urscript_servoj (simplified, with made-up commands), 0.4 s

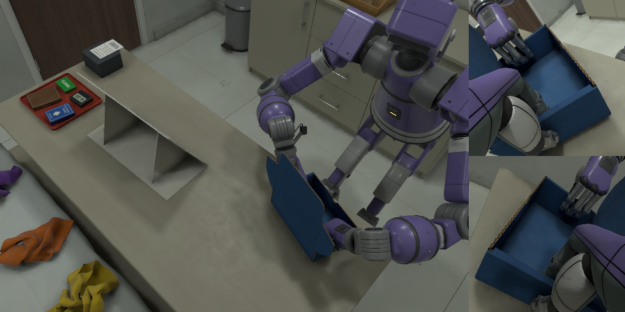R joints 63 33 -39 114 63 -80 -19, 454 -53 47, 0 0 -100, 34 94 0, 6, tips 16 22 124, 21 42 123, 5 43 123, -12 46 120. L joints 77 35 -38 83 88 -95 -70, 509 148 54, 0 -1 -100, 24 97 -1, 5, tips 15 -36 124, 20 -55 125, 4 -56 125, -13 -56 122. Torso joints 389. Base. Camera 1121 340 1121, -45 -45 -77, -73 69 3
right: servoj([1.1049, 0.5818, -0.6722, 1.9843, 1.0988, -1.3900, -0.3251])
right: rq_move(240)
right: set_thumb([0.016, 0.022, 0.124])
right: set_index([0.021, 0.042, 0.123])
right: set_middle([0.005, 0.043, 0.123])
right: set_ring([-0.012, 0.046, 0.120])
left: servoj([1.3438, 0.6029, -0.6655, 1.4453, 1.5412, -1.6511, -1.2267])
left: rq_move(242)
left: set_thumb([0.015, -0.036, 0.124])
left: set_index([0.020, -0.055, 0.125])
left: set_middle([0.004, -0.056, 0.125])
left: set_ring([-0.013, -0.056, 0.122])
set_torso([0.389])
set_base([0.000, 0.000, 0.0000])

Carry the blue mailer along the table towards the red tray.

right: servoj([1.0793, 0.5840, -0.6869, 2.0551, 1.0293, -1.3878, -0.2125])
right: rq_move(255)
right: set_thumb([0.019, 0.034, 0.122])
right: set_index([0.020, 0.039, 0.121])
right: set_middle([0.005, 0.038, 0.120])
left: servoj([1.3608, 0.5971, -0.6755, 1.4140, 1.5555, -1.6864, -1.2908])
left: rq_move(255)
left: set_thumb([0.017, -0.052, 0.118])
left: set_index([0.020, -0.047, 0.122])
left: set_middle([0.004, -0.051, 0.123])
left: set_ring([-0.013, -0.053, 0.120])
set_base([0.000, 0.000, 0.0001])
